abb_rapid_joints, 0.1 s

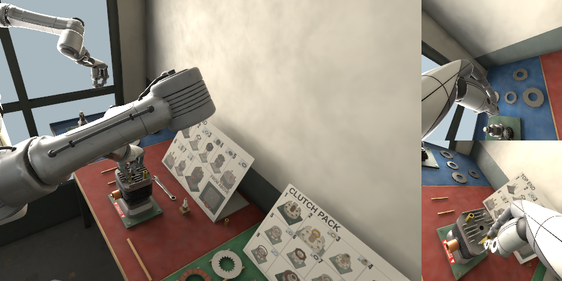R joints 111 44 -108 134 -133 53 -79, 431 -28 1062, 0 0 -100, 84 55 0, 0, tips 17 40 134, 18 64 135, 7 49 68, -11 47 60. L joints 87 105 -84 122 -110 69 -107, 504 439 1169, 0 0 -100, -87 -50 0, 0, tips 19 -44 122, 19 -58 124, 7 -47 74, -11 -45 65. Torso joints 822. Base. Camera 155 -748 1757, 53 62 -58, 80 -59 11
T_ROB_R: MoveAbsJ [111.2,43.6,-107.8,134.5,-132.8,52.6,-78.7], vmax, fine, tool0;
T_ROB_R: g_MoveTo 0.4;
T_ROB_R: Set_thumb [16.7,39.5,134.0];
T_ROB_R: Set_index [17.6,63.6,135.2];
T_ROB_R: Set_middle [7.3,48.8,67.7];
T_ROB_R: Set_ring [-10.9,46.8,60.3];
T_ROB_L: MoveAbsJ [87.2,104.6,-83.9,121.8,-109.8,68.9,-106.9], vmax, fine, tool0;
T_ROB_L: g_MoveTo 0.0;
T_ROB_L: Set_thumb [18.7,-44.5,121.7];
T_ROB_L: Set_index [19.4,-57.5,123.5];
T_ROB_L: Set_middle [6.7,-47.2,73.7];
T_ROB_L: Set_ring [-10.6,-44.5,65.2];
Set_torso [822.1];
Set_base [0.0,0.0,0.0];

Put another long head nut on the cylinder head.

T_ROB_R: MoveAbsJ [110.5,43.1,-107.7,134.3,-133.5,53.1,-78.4], vmax, fine, tool0;
T_ROB_R: g_MoveTo 0.0;
T_ROB_R: Set_thumb [17.5,51.4,130.5];
T_ROB_R: Set_index [19.2,52.0,131.3];
T_ROB_R: Set_middle [7.2,48.7,67.6];
T_ROB_R: Set_ring [-10.9,46.3,60.1];
T_ROB_L: Set_thumb [19.2,-46.2,121.2];
T_ROB_L: Set_index [19.9,-54.7,122.8];
T_ROB_L: Set_middle [6.6,-47.3,73.7];
T_ROB_L: Set_ring [-10.5,-44.7,65.9];
Set_base [0.0,0.1,0.0];
